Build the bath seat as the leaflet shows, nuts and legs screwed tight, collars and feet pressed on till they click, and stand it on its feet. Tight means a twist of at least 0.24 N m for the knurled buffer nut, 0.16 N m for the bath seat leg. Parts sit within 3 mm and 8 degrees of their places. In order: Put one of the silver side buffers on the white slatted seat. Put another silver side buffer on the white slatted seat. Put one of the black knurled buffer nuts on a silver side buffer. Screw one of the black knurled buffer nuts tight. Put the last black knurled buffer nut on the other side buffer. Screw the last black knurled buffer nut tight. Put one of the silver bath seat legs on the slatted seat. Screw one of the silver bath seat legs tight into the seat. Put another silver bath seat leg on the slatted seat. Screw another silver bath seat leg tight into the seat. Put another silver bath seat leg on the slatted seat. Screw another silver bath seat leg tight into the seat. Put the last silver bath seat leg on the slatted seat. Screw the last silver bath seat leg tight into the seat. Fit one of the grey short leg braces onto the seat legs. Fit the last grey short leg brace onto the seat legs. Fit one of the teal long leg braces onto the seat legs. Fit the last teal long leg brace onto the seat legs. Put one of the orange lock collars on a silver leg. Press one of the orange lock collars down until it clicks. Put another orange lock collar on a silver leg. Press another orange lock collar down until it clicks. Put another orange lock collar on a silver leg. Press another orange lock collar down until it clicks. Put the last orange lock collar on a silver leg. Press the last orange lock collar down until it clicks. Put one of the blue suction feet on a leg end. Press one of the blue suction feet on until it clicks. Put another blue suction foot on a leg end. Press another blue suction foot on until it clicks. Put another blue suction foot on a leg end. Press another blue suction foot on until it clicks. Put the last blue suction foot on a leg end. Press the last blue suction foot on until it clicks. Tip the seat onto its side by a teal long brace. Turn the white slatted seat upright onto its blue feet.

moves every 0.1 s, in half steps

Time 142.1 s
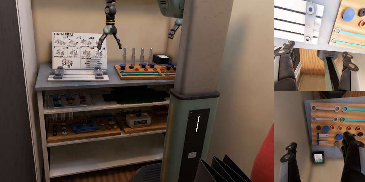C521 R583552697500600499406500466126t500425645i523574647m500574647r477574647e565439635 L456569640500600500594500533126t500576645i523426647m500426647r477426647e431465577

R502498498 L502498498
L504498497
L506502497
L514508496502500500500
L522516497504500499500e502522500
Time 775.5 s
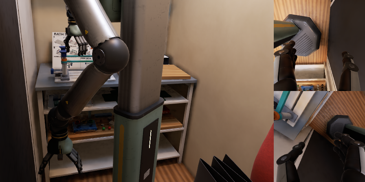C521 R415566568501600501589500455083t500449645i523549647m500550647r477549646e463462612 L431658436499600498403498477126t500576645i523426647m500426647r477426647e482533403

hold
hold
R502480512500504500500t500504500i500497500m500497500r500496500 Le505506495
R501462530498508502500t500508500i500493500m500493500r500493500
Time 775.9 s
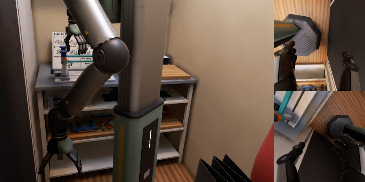C521 R414563571501600500588500453081t500450645i523548647m500549647r477548646e464462613 L431659436499600498403498477126t500576645i523426647m500426647r477426647e483534403

R497462561498516502500t500511500i500490500m500490500r500490500
R495474588498522502500t500510500i500489500m500488500r500488500
R493486602498526502500i500488500m500488500r500488500
R494494608498528500500t500506500i500488500m500488500r500488500
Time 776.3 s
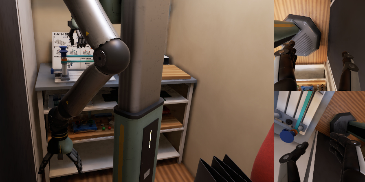C521 R413558591499600499579500439058t500460645i523536647m500536647r477535647e475460617 L431658436499600498403498477126t500576645i523426647m500426647r477426647e483534403

R494500606500528500500t500507500i500495500m500495500r500495500
R494502604500528502500t500510500i500495500m500495500r500495500e523498507
R494502604500528502500t500505500i500496500m500496500
R494502606500528502500t500505500
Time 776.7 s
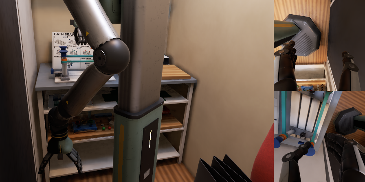C521 R411559614498600498564500423045t500467645i523530647m500530647r477529647e480460619 L431658436499600498403498477126t500576645i523426647m500426647r477426647e483534403

R494504606500528502500r500498500
R492504606500528502500t500510498i500495499m500495499r500495499
R492506604500528502500t500502500i500499500m500499500r500499500
R493510602500526502500
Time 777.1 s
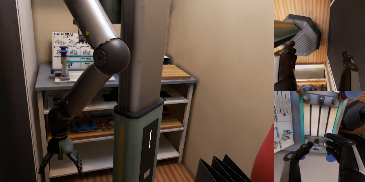C521 R409561638496600497547499412036t500472644i523526646m500526646r477526646e478463618 L431658437499600498403498477126t500576645i523426647m500426647r477426647e483534403

R493518598500526502500i500502500m500502500
R494524590502526502500
R496528563502518502500r500501500
R497528535502510502500
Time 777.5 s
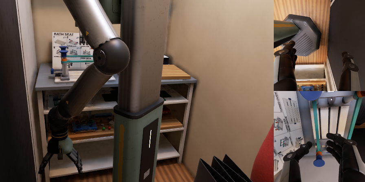C521 R407567655495600498532499405040t500471645i523528646m500528646r477527646e468469615 L431658437499600498403498477126t500576645i523426647m500426647r477426647e483534403

R500518514
hold
R502498498
hold
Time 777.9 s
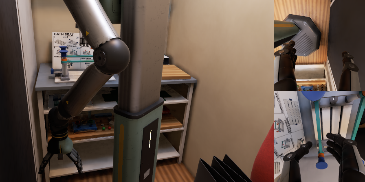C521 R407569657495600498531500405040t500471645i523528646m500528646r477528647e466471614 L431658436499600498403498477126t500576645i523426647m500426647r477426647e483534403

hold
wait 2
R501496496
hold
hold
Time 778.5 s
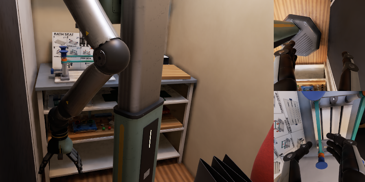C521 R407569656495600498531500405040t500471645i523528646m500528646r477528647e466471614 L431658436499600498403498477126t500576645i523426647m500426647r477426647e483534403

hold
R499518496t500504500i500497500m500497500r500497500
R497540494t500505500i500495500m500495500r500495500
R495558495
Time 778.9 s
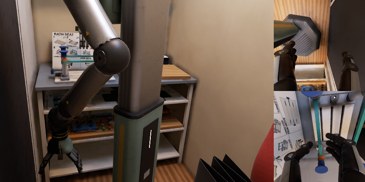C521 R406575656495600498531500405034t500473645i523525646m500525646r477525646e465474613 L431658436499600498403498477126t500576645i523426647m500426647r477426647e483534403

R495564497t500504500i500495500m500495500r500496500
R500560498t500506498r500497499
R502550498t500501500i500499500m500499500r500499500
R502536498t500503499i500499500m500499500r500498500
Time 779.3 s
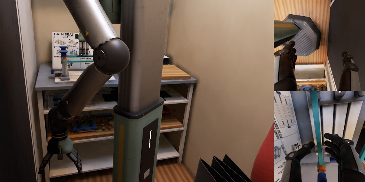C521 R406588656495600498531500405027t500477644i523522646m500522646r477522646e460484610 L431658437499600498403498477126t500576645i523426647m500426647r477426647e483534403

R502526498t500509498i500495499m500496499r500495499
R499514496t500501500i500499500m500499500r500500501
Rt500498501i500501500r500501500
Rm500502501r500502501
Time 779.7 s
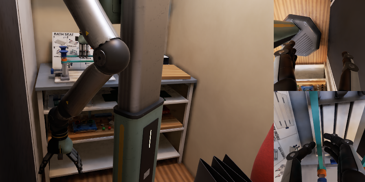C521 R406591656495600498531500405023t500479644i523520646m500520646r477521646e458487608 L431658436499600498403498477126t500576645i523426647m500426647r477426647e483534403

hold
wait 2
Rt500503500i500497500m500496500r500496500
Rt500505500i500496500m500494500r500495500
Ri500496500r500494500
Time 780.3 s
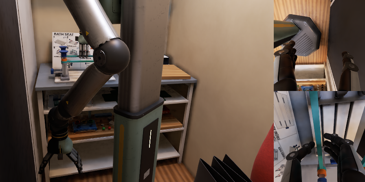C521 R406591656495600498531500405022t500479645i523520646m500519647r477519647e458487608 L431658436499600498403498477126t500576645i523426647m500426647r477426647e483534403

Rt500505500i500496500m500494500r500494500
Rt500505500i500496500m500494500r500494500
Rt500505500i500496500m500494500r500494500
Rt500502500i500496500m500494500r500494500
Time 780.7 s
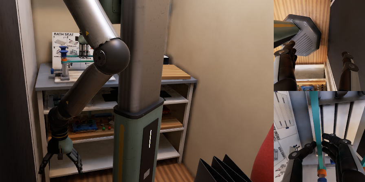C521 R406591656495600498531500405012t500484645i523516646m500513647r477513647e458487608 L431658436499600498403498477126t500576645i523426647m500426647r477426647e483534403

Rt500499500i500496500m500499499r500499499
Ri500496500r500500499
Ri500496500m500500499
R502498498i500495501
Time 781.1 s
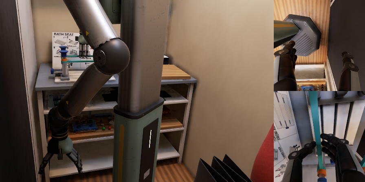C521 R406591656495600498531500405013t500482645i523511647m500512647r477513647e458487608 L431658436499600498403498477126t500576645i523426647m500426647r477426647e483534403

Rt500507498i500498499m500497499r500497499
Rt500517493i500493497m500491497r500491497
Rt500526486i500488493m500486494r500486494
R505492493504500499500t500527485i500486493m500485494r500485494
R506476487510500502500
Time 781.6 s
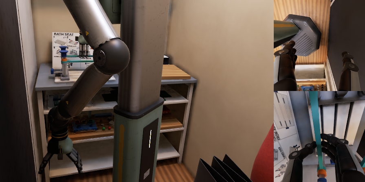C521 R406590656495600499531501405008t500485644i523511646m500511646r477511646e460486609 L431658437499600498403498477126t500576645i523426647m500426647r477426647e483534403

R509460480519500505500t500526486i500486494
R506444475524500509500
R503438481526500510500
R497434494526500510500
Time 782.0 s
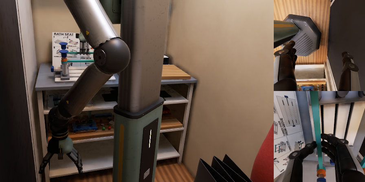C521 R408582652490598515530518406008t500485644i523511647m500511647r477511646e477477618 L432658437499600498403498477126t500576645i523426647m500426647r477426647e483534403

R490442514526500508500
R485450535526502508500e511474504
R485458545526502508500
R483458549526500508500t500524487i500484493m500484493r500484493
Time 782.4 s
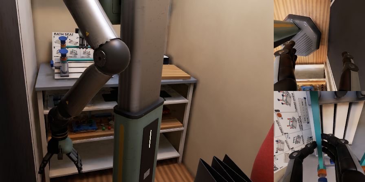C521 R405574660484593533528536411008t500486644i523512647m500512647r477512647e481472620 L431658437499600498403498477126t500576645i523426647m500426647r477426647e483534402

R486462541526500508500
R490470528526502508500
R497476509525502506500
R502480490527500506500
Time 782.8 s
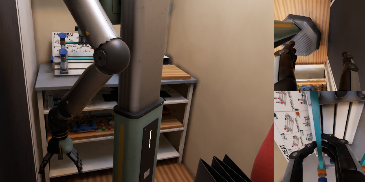C521 R402569667480584549525553419008t500486644i523512647m500512647r477512647e482472620 L431658437499600498403498477126t500576645i523426647m500426647r477426647e483534402

R509482468528500508500
R514482447526500508500
R519486436526500508500
R520492434528500508500
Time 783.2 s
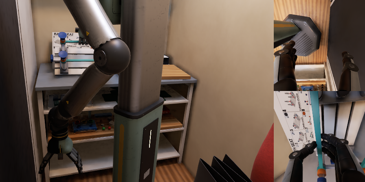C521 R405566659475572564521569431008t500486644i523511647m500511647r477511647e487472621 L431658437499600498403498477126t500576645i523426647m500426647r477426647e483534402

R520498434527500506500
R522506434525500506500
R522512434525500506500
R522518434525500506500
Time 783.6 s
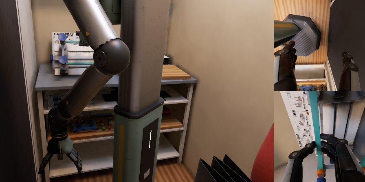C521 R409566646471557577516582446008t500484644i523510646m500510646r477510646e485477620 L431658436499600498403498477126t500576645i523426647m500426647r477426647e483534403

R523522438525500504500
R519526442523498505500e495602479
R518530447521498505500i500488494m500488494r500488494e525614476
R522534448523500505500e535602474
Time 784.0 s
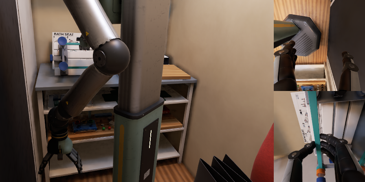C521 R412568633467540586511592461008t500483645i523509646m500509646r477509646e485497616 L431658436499600498403498477126t500576645i523426647m500426647r477426647e483534403

R524540446523502505500t500528485e518576475
R523544450523500505500e490556473
R521546454523500503500e478550473
R519546465519500503500e476542473
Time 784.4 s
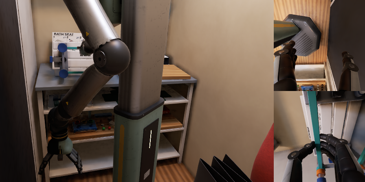C521 R416573621466521592506598480008t500483644i523508645m500508645r477509646e486512610 L431658436499600498403498477126t500576645i523426647m500426647r477426647e483534403

R515540479512500502500
R505516491508500501500t500524489i500484493m500483493r500483493
R503502495
hold
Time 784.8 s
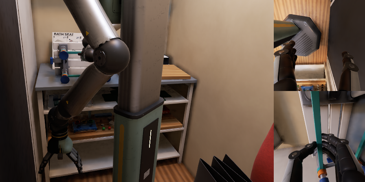C521 R418578618466515593504599486008t500486643i523512647m500512647r477512647e484516607 L431658437499600498403498477126t500576645i523426647m500426647r477426647e483534403

hold
R501494496500500500500
hold
hold
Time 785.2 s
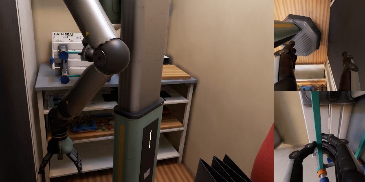C521 R418578618466515593505599486008t500486643i523512647m500512647r477512647e484516607 L431658437499600498403498477126t500576645i523426647m500426647r477426647e483534403

R501496496
R502500498t500517492i500487494m500486494r500486494
R502502498t500506498i500495498m500495498r500495498
R502504498t500499500i500501500m500501500r500501500
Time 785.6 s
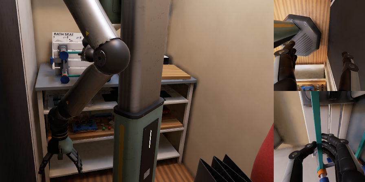C521 R418578618466514593504599486008t500486644i523512647m500512647r477512647e484516607 L431658436499600498403498477126t500576645i523426647m500426647r477426647e483534403

hold
Ri500501500m500501500r500501500
Rt500500499i500501500m500501500r500501500
Rt500498500i500503500m500503500r500503500
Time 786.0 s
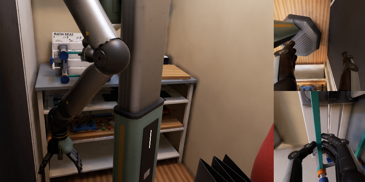C521 R418578618466515593505599486012t500484644i523513647m500513647r477514647e483516607 L431658436499600498403498477126t500576645i523426647m500426647r477426647e483534403

Rt500493500i500508500m500508500r500508500
Rt500487500i500511499m500511499r500511499
Rt500483500i500513499m500513499r500513499
Rt500485501i500513500m500513500r500513500
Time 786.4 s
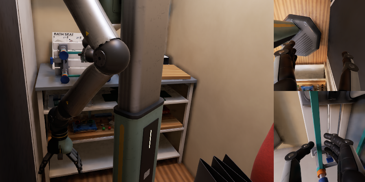C521 R418579618466515593505599486031t500474644i523523646m500523647r477523647e483516607 L431658436499600498403498477126t500576645i523426647m500426647r477426647e483534403

Ri500510500m500510500r500510500
Rt500495501
Rt500499500
hold
hold
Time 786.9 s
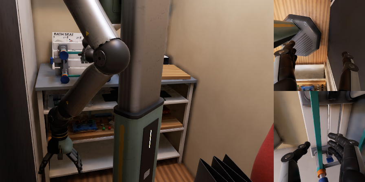C521 R418579618466515593505599486050t500465645i523533646m500533647r477533647e483516607 L431658436499600498403498477126t500576645i523426647m500426647r477426647e483534403

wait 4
R503498495498500500500
R507492479491500497500
R511482464483500495500
R512464472466502489500
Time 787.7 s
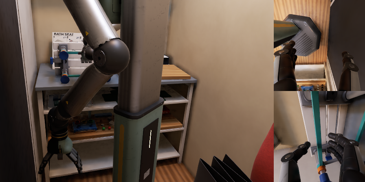C521 R419577614466522592507598479050t500465645i523533646m500533647r477533647e488516608 L431658436499600498403498477126t500576645i523426647m500426647r477426647e483534403

R508450489453502485500
R502454502458500488500e591486514
R497468507470500492500e567496502
R493478509477500495500e557512489
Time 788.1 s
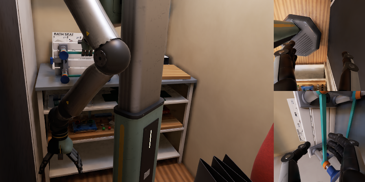C521 R420569614471551581515586451050t500465645i523533646m500533647r477533647e506515610 L432658436499600498403498477126t500576645i523426647m500426647r477426647e483534403

R493480507479498495500e557530475
R493478505479498495500e556550457
R495476507479498495500e547568438
R492476513479498497500e531590412
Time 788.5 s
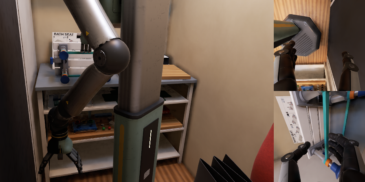C521 R418565615473565571519576437050t500465645i523533646m500533647r477533647e518527600 L431658436499600498403498477126t500576645i523426647m500426647r477426647e483534403

R491478522479498497500e502600392
R494482529479500495500
R496482529479500495500
R494482527479500495500
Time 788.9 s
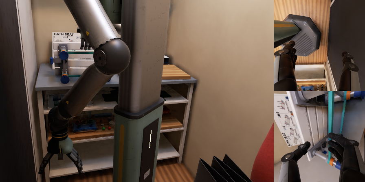C521 R417562621474577558521563425050t500465645i523533646m500533647r477533647e513549572 L431658436499600498403498477126t500576645i523426647m500426647r477426647e483534403

R491484534475500494500
R483484549469498493500
R477486562463498494500
R474486571457498495500
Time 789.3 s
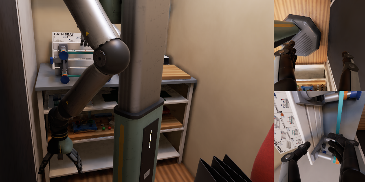C521 R415560631478590537524542412050t500465645i523533646m500533647r477533647e481552556 L431658436499600498403498477126t500576645i523426647m500426647r477426647e483534403

R472486583452496493500
R474486581457494495500
R479484564467496495500
R488486540477498497500
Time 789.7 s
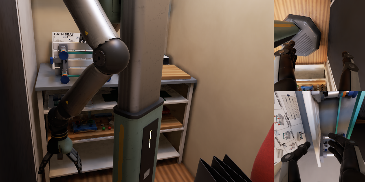C521 R409559647482598504529509405050t500465645i523533646m500533647r477533647e459536572 L431658437499600498403498477126t500576645i523426647m500426647r477426647e483534403

R497490517
R500492502
hold
hold
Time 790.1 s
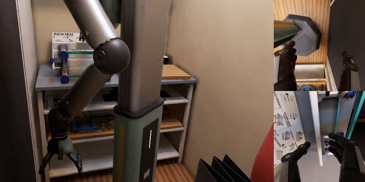C521 R409558649482598500529506405050t500465645i523533646m500533647r477533647e457533575 L431658436499600498403498477126t500576645i523426647m500426647r477426647e483534403

hold
hold
R502498502
hold
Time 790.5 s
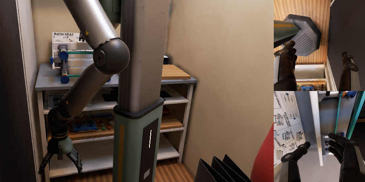C521 R409558650482598500529506405050t500465645i523533646m500533647r477533647e457533575 L431658436499600498403498477126t500576645i523426647m500426647r477426647e483534403

hold
hold
R498518500t500502500i500497500m500497500r500497500
R496542503t500505500i500495500m500495500r500495500
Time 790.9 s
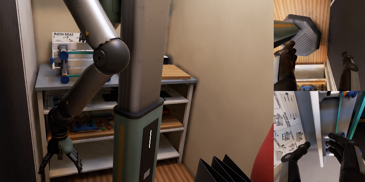C521 R408561650482598500529506405048t500466645i523532646m500532647r477532647e458533576 L431658436499600498403498477126t500576645i523426647m500426647r477426647e483534403

R498560502m500495500r500495500
R500568502t500505500i500495500m500495500r500495500
R500568502t500501500i500499500m500499500r500499500
R500558502t500507498i500496499m500496499r500496499
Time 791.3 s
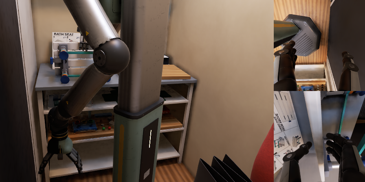C521 R408576651482598500529505405040t500470645i523527646m500527647r477527647e462536576 L431658436499600498403498477126t500576645i523426647m500426647r477426647e483534403

R502544500t500501500i500499500m500499500r500499500
R502532500t500503500i500499500m500498500r500498500
R500514500t500509498i500495499m500495499r500495499
Rt500501500i500499500m500499500r500499500
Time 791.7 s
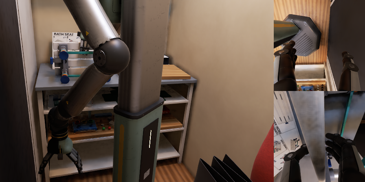C521 R408582651482598500529506405031t500475644i523524646m500524646r477524646e464537576 L431658436499600498403498477126t500576645i523426647m500426647r477426647e483534403

Rt500499500i500500501m500501500r500501500
Ri500502501
Rt500497501
R502498498
R501498496
hold
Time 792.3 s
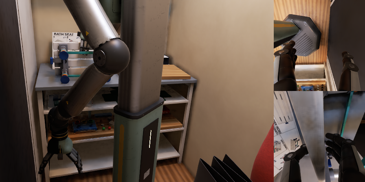C521 R408582651482598500529506405036t500472645i523525647m500526646r477526646e464537576 L431658436499600498403498477126t500576645i523426647m500426647r477426647e483534403

hold
R502498498
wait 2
Rt500503500i500496500m500497500r500497500
Rt500504500i500495500m500496500r500496500
Rt500504500i500495500m500496500r500496500
Rt500504500i500495500m500496500r500496500
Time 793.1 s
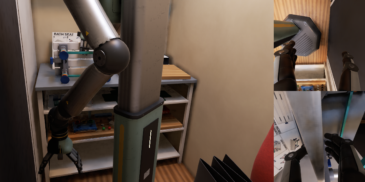C521 R408582651482598500529506405030t500475645i523522647m500523646r477523646e464537576 L431658436499600498403498477126t500576645i523426647m500426647r477426647e483534403

Rt500504500i500495500m500496500r500496500
Rt500504500i500495500m500496500r500496500
Rt500504500i500495500m500496500r500496500
Rt500504500i500495500m500496500r500496500
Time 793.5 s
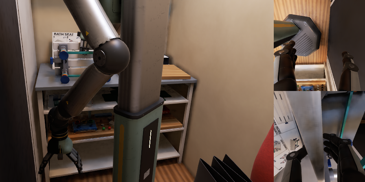C521 R408582651482598500529506405022t500479645i523516647m500518646r477518646e464537576 L431658436499600498403498477126t500576645i523426647m500426647r477426647e483534403

Rt500504500i500495500m500496500r500496500
Rt500504500i500495500m500496500r500496500
Rt500504500i500499499m500496500r500496500
Rt500499500i500500499m500496500r500496500
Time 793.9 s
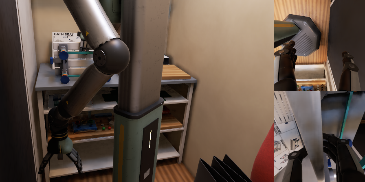C521 R408582651482598500529506405014t500482645i523514647m500514647r477514647e464537576 L431658436499600498403498477126t500576645i523426647m500426647r477426647e483534403

Rm500495500r500496500
Rt500505498i500495499m500498499r500498499
Rt500517493i500490497m500493497r500493497
Rt500526488i500485495m500489495r500489495
R502490500504498501500t500527486i500485494m500487494r500487494
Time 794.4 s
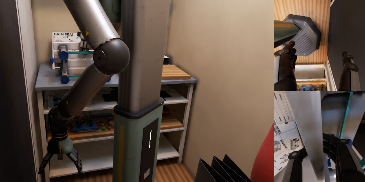C521 R408582651482598501529506405011t500484644i523512647m500513646r477513646e464537576 L431658436499600498403498477126t500576645i523426647m500426647r477426647e483534403

R502476498511498504500
R502462498519500505500i500484493m500486494r500486494
R502446498524500509500i500483493
R502442498526500510500
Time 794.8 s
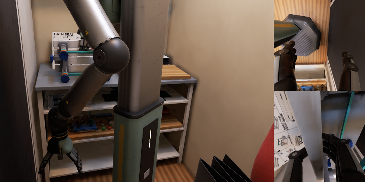C521 R408576651478597513529520406010t500485644i523513647m500513646r477513646e467541571 L431658437499600498403498477126t500576645i523426647m500426647r477426647e483534403

R502436498526500508500
R498444502526500508500
R494452515526500508500
R495462521523500507500
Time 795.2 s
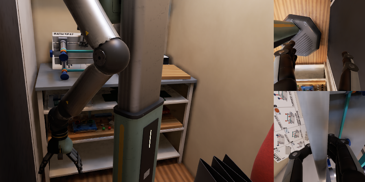C521 R407568654473591530527538412010t500486644i523513647m500513647r477513647e472545569 L431658437499600498403498477126t500576645i523426647m500426647r477426647e483534403

R495462523524500509500
R495466521526500508500
R495470519526500508500
R497474519526498508500t500523488i500481491m500484493e551504518
